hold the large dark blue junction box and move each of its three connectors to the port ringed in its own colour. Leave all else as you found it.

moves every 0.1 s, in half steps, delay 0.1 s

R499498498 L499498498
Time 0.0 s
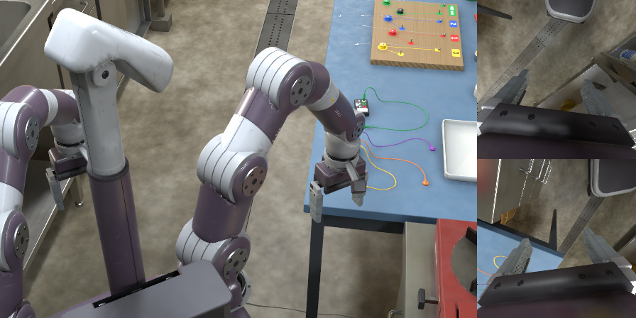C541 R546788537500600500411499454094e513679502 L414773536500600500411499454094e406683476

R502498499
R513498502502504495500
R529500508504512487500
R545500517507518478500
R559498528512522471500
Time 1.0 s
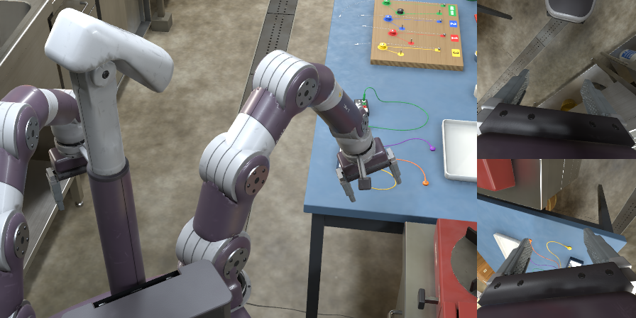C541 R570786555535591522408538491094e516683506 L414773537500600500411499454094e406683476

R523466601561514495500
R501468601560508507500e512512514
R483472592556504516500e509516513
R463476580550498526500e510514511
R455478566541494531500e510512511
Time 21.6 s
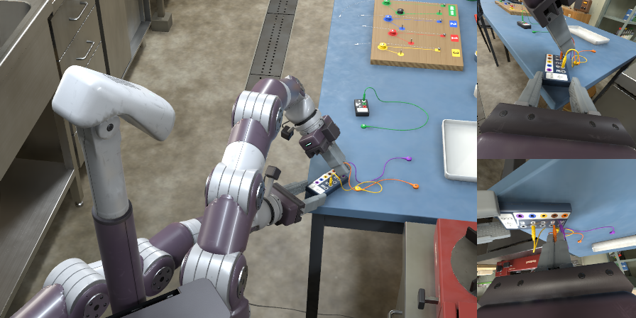C541 R557800581559575471542502591005e505725540 L539803572576522562563500422050e451772487

R506540508 L494550492492504511490
L492550493492502511461
R505536504 L493550495
hold
R504506507498500501500 L505506506497500504500
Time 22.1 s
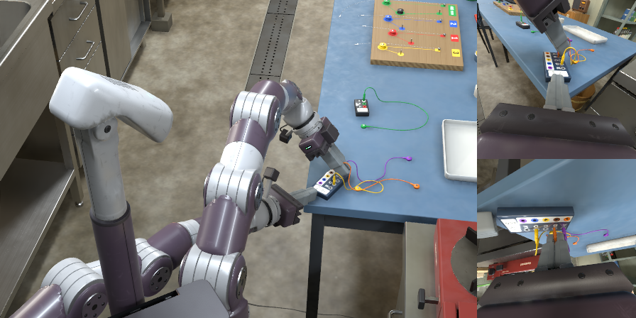C541 R557801582561575473540501592005e505726541 L539803571577521561562501422000e451773487

hold
hold
L503506501
hold
L502504499500500500540
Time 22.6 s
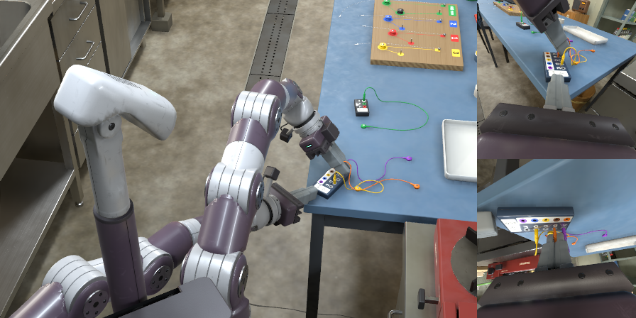C541 R557801583561575473540501592005e505726540 L539803572577522561562501422000e451772487

R499500498 L498502496503500494540
R495498491 L495498494505500493540e492522493
R485498483 L496498493504500495540e496508497
R476498476 L498498492502500499540
R475498474 L497498495500500500521
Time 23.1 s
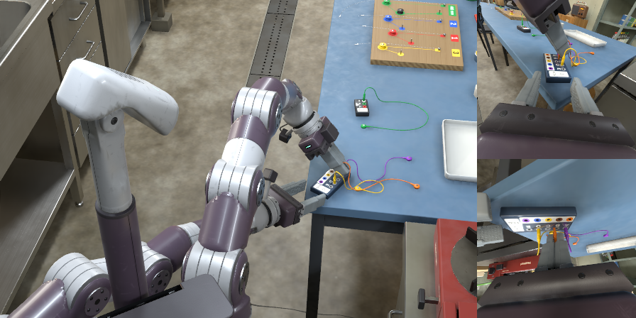C541 R556801582560575473540501592005e504723539 L539803572577517561562501422069e450775485

R478498475
R479500477
R481500476 L498498496
R480500474
R483500480
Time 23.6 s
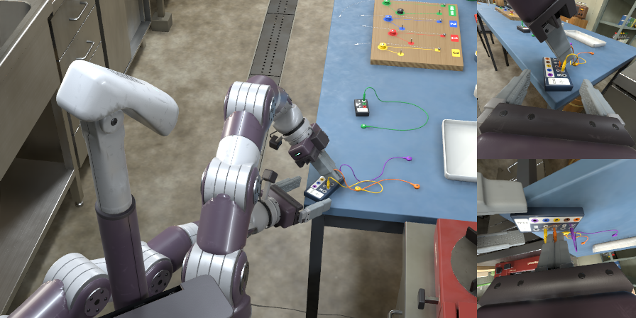C541 R550801575561575473539501592005e500716535 L539803571577517561562501422090e450774485

R490500489
hold
hold
hold
hold
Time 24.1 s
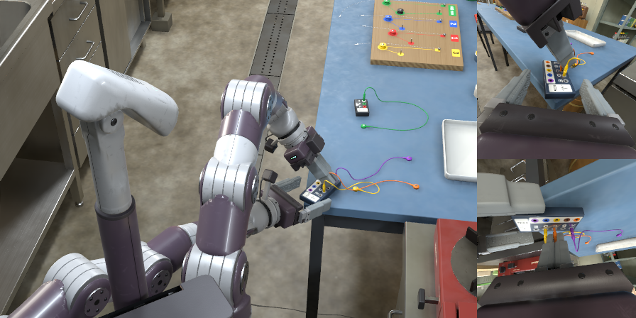C541 R548801573560575473540502592005e499715535 L539803571577517561562501422090e450774485

L498498496
L497496495
L497496495
hold
hold
R499492498 L496496500498500501500
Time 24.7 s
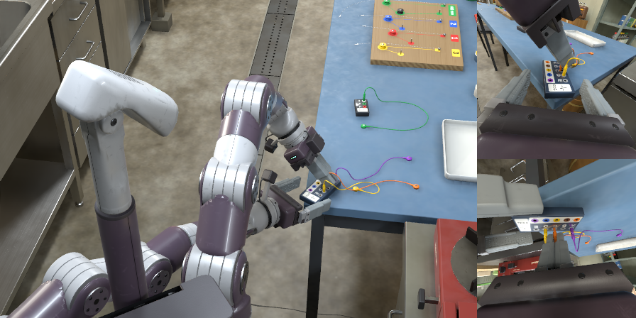C541 R548801573560575473540502592005e500715535 L539803571577517561562501422090e449774485

R500484500 L493494504496500505497
R499480503 L491494505494500505500
R499478503 L493498504496498505486
R496476505 L496498500497498504500
R495476507 L498498496499500503486
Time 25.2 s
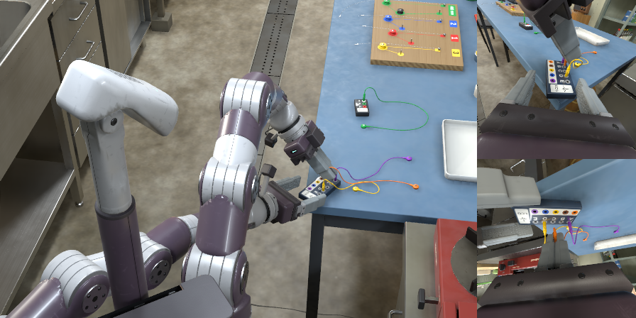C541 R548796574560575473540502592005e499714534 L537803573576522561563500422074e450769487

R498480510
R502484512 L498498496500500500488
R506490515
R509496518 L498498496500500500490
R510500515 L498498496500500500490
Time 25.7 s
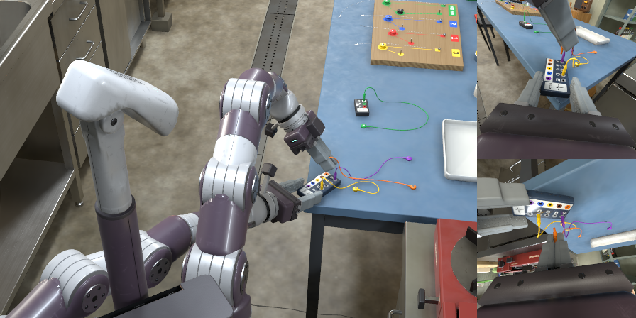C541 R548793578560575472540502592005e499715535 L537803573576523561563500422049e450768487

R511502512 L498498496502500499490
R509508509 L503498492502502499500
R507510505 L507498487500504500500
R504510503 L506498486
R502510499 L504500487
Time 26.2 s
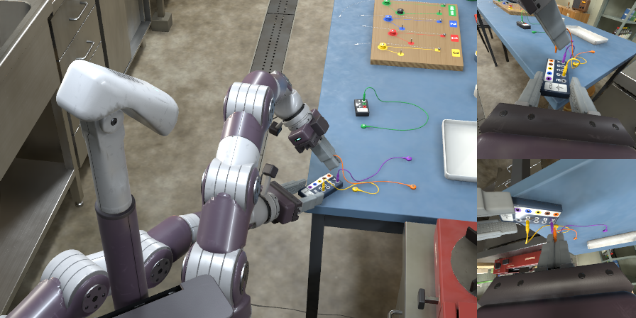C541 R551795582560575472540502592005e501719538 L538803572577522560562500421049e450768487

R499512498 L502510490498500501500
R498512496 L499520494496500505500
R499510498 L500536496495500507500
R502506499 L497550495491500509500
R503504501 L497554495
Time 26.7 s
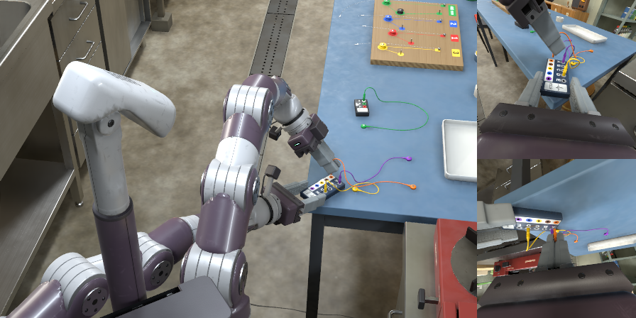C541 R551798581560575473540501592005e501721539 L539803571577523560561501421049e451769487

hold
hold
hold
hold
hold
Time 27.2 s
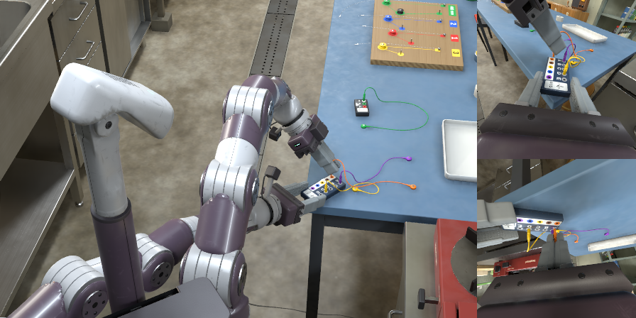C541 R551798581560575473540501592005e501722539 L539803571577523560561500421049e451770487

R505482504500496500500
R505462506500492500500
R515468517500490500500
R528486528500490500500
R532504526500488500500
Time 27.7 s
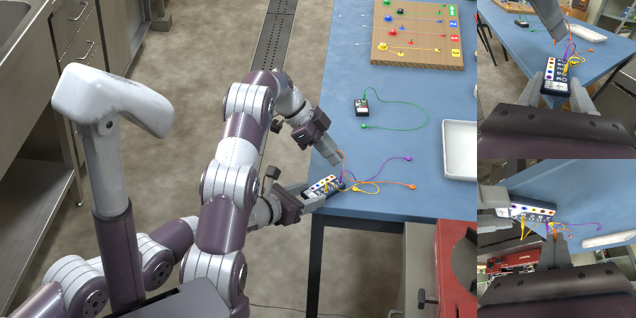C541 R554792585562575477533501594005e502720538 L539803571577523560561500421049e451769487

R525516518500488500500
R513526507500492500500
R499528494500496500500
R485518483
R476512481
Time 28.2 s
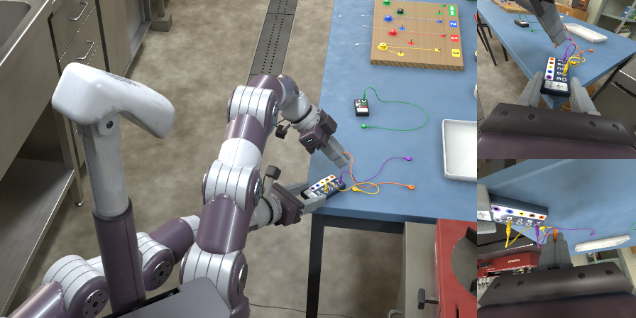C541 R556797585564575481527501596005e503721539 L539803571577523560561500421049e451769487

R481508485
R487506489
R492508493
R498510501
hold
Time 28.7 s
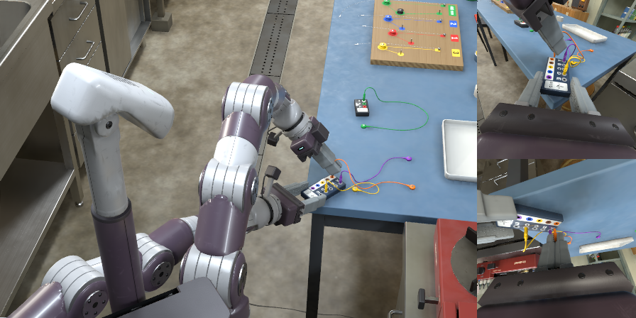C541 R552800582563575481527501596005e501718537 L539803571577523560561500421049e451769487

hold
hold
hold
hold
hold
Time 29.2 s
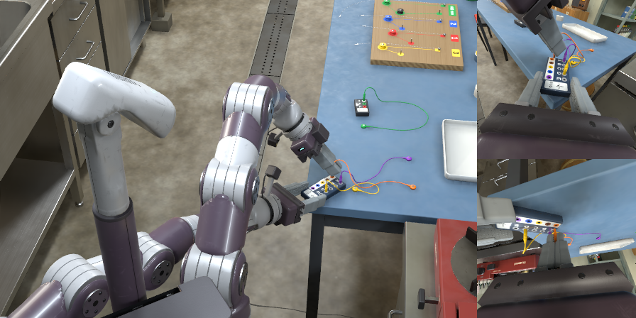C541 R552799581563575481527501596005e501718537 L539803571577523560561500421049e451769487

hold
hold
hold
hold
hold
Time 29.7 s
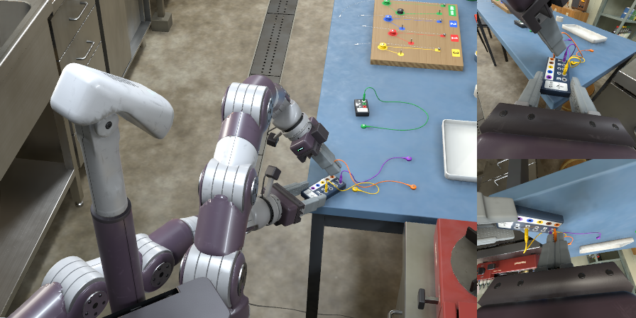C541 R552800582563575481527501596005e501718537 L540803571577523560561500421049e451769487

hold
hold
hold
hold
hold
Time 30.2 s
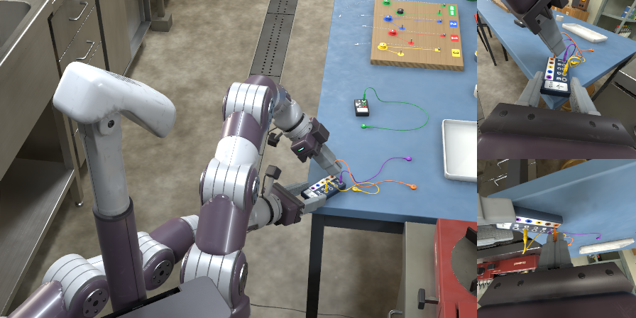C541 R552799581563575481527501596005e501718537 L540803571577523560561500421049e451770487

hold
R501504506
R500502509
R502504508
R503508505
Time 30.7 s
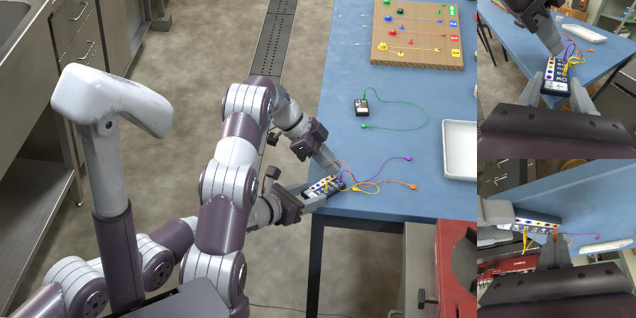C541 R552800583563575481527501596005e501719538 L540803571577523560561500421049e451769487

R500506500
R500506500
R502508504
R501508502
hold
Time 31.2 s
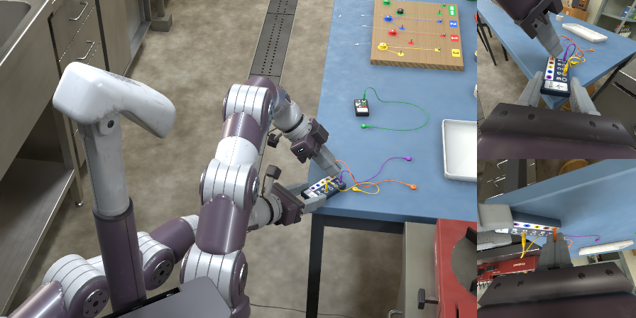C541 R552801583564575481527501596005e501720538 L540803571577523560561500421049e452770487

hold
hold
hold
R501510502
R500514500
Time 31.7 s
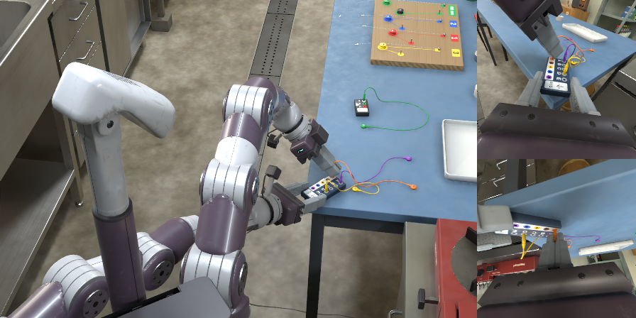C541 R552802583563575481527501596005e501720538 L540803571577523560561500421049e451769487

R501520502
R501522502
R501518502
hold
hold
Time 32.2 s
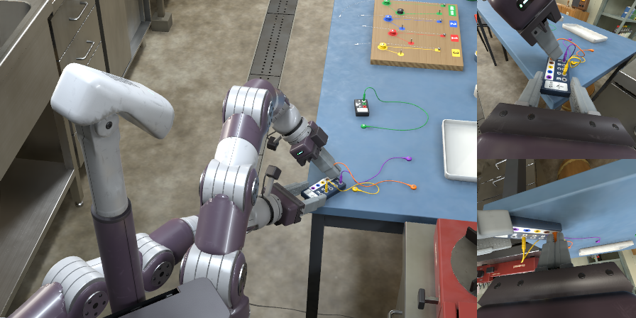C541 R552803583564574481527501596005e501721539 L540803571577523560561500421049e452770487

R500508500
R500504500501500502510
R500502500499500503505
R499498503
R497486504500500500500
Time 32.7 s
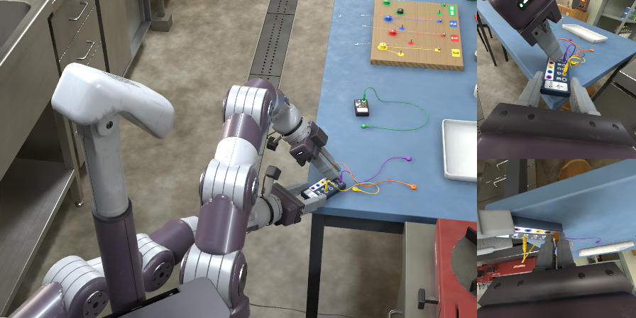C541 R551803583563575481527501596010e501721539 L540803571577523560562500421049e451770487

R493472504
R488464504
R485466506
R480470497500508500500
R476476483501518502500
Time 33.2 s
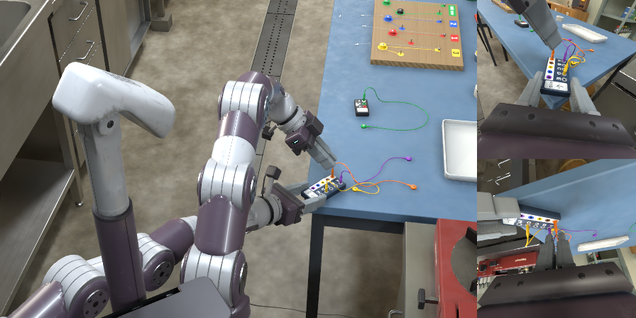C541 R548795583564575481528501596010e499717537 L540803571577523560561500421049e451770487

R475484473499526503500
R472492463499532503500
R475498465499528503500
R485504476499522503500
R497508486
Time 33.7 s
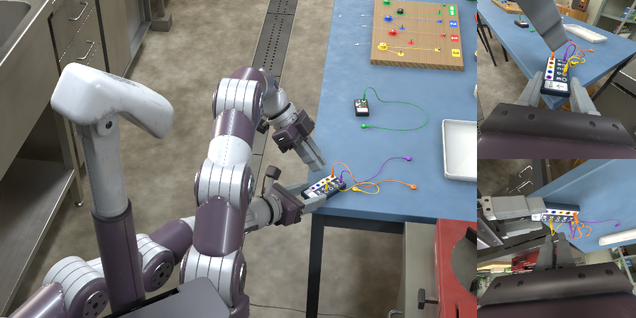C541 R541791574555576466551501586010e497714535 L540803571577523560561500421049e451770487

R503508492
R505506497
hold
hold
hold
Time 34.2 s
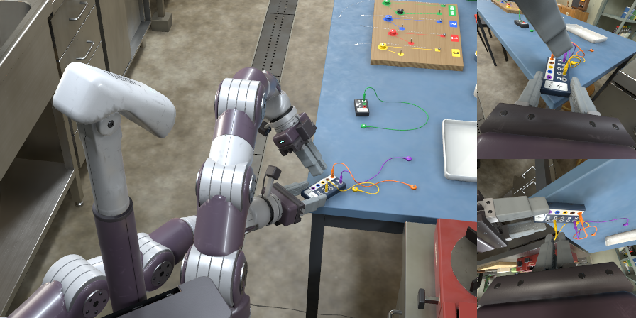C541 R541792573555576465552501585010e497714535 L540803571577523560561500421049e451770487

R510514497
R517524489
R519528485
R521530489
R520526492
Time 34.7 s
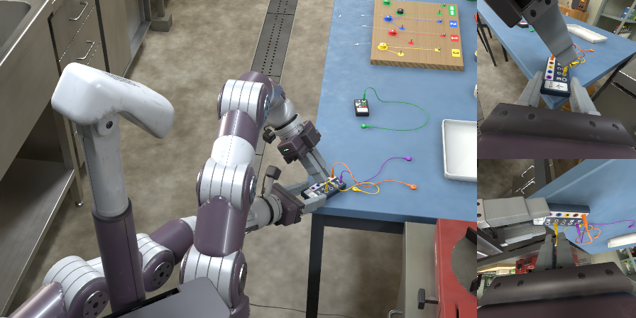C541 R545798570555576465552502585010e500716535 L540803571577523560561500421049e451769487

R514518493
R509514495
R506510499
R502504499
hold
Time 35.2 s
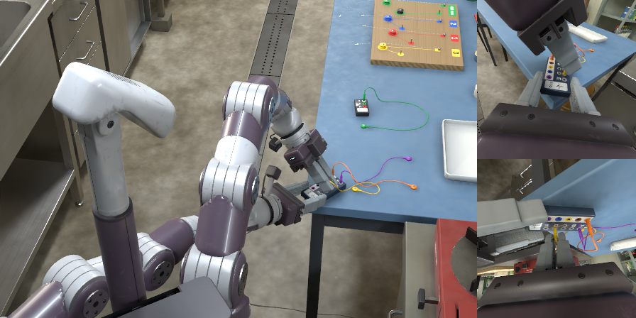C541 R547801569555576466552501585010e501717535 L540803571577523560561500421049e452770487

hold
R500500500500502500491
R500500500
hold
hold
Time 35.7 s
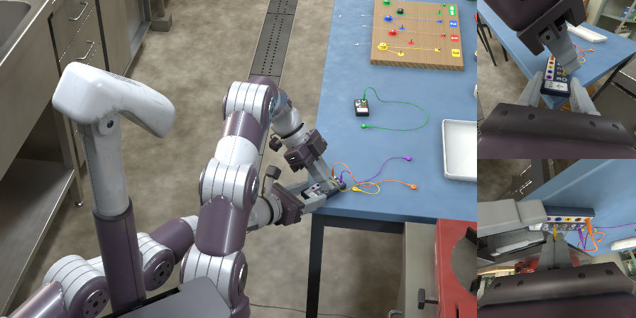C541 R547801569555576465553501585005e501717536 L540803571577523560561500421049e451770487

hold
hold
R502492499
R502482499
R500472500
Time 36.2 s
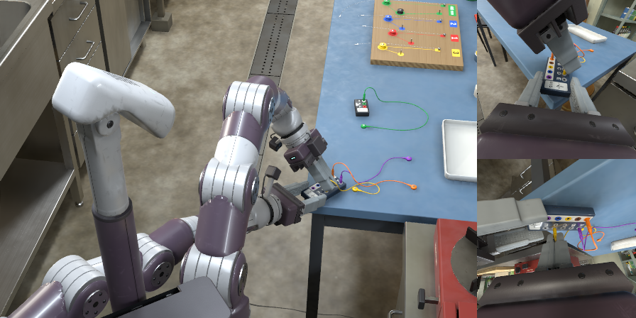C541 R547800569554576465553501585005e501717535 L540803571577523560561500421049e451770487

R500472504
R500482522500506500500
R497492538500514500500
R493504535500514500500
R495516525500510500500
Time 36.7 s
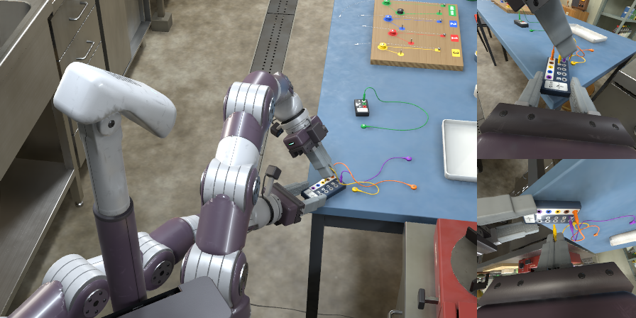C541 R546795575551576461559502580005e501720538 L540803571577523560561500421049e451770487

R499518516
R501512506
R501506502
hold
hold
